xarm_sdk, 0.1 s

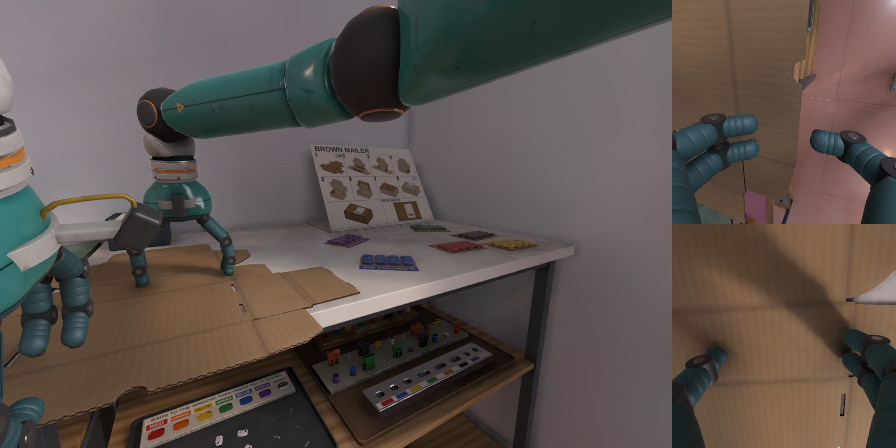R 673 -42 799, 11 -1 -99, 0 -100 1, 104, tips 0 -60 145, 12 59 146, -12 61 146. L 428 51 811, 34 0 -94, -94 2 -34, 40, tips 0 29 130, 12 -28 130, -12 -28 130. Base. Camera 175 -44 955, 86 -47 -18, -48 -88 0
right.set_servo_cartesian([673.3, -41.5, 799.1, 179.2, -6.4, -0.2])
right.set_gripper_position(698)
right.move_thumb(0.0, -60.4, 145.4)
right.move_index(11.5, 59.5, 146.4)
right.move_middle(-11.5, 61.1, 146.3)
left.set_servo_cartesian([428.2, 51.0, 810.6, -160.1, 0.1, -91.1])
left.set_gripper_position(271)
left.move_thumb(0.0, 29.4, 129.6)
left.move_index(11.5, -28.1, 130.4)
left.move_middle(-11.5, -27.6, 130.5)
base.move(0.0, 0.0, 0.0)

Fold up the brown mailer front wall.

right.set_servo_cartesian([673.2, -41.7, 789.1, 179.1, -6.2, -0.1])
right.set_gripper_position(701)
right.move_thumb(0.0, -60.6, 145.4)
right.move_index(11.5, 59.9, 146.3)
right.move_middle(-11.5, 59.4, 146.2)
left.set_servo_cartesian([429.3, 50.9, 810.1, -160.2, 0.1, -91.1])
left.set_gripper_position(273)
left.move_thumb(0.0, 29.3, 128.9)
left.move_index(11.5, -28.7, 130.5)
left.move_middle(-11.5, -27.6, 130.6)
